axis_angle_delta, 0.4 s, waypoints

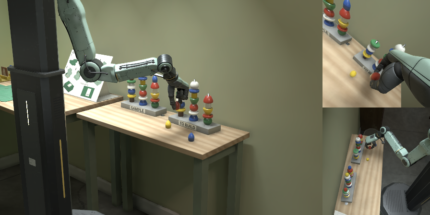R 444 -347 139, 0 -1 -100, 100 0 0, 12, tips 19 34 148, 21 77 150, 8 54 75, -13 51 67. Camera -1238 -1545 738, 76 59 -28, 61 -79 0

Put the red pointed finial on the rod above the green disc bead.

position: 2.2 3.3 2.9; rotation: 0.02 0.00 1.00 25.4; gripper: 0.0; thumb: 0.2 1.7 -0.5; index: 0.2 -1.7 -0.5; middle: 0.0 0.0 0.0; ring: 0.0 0.0 0.0
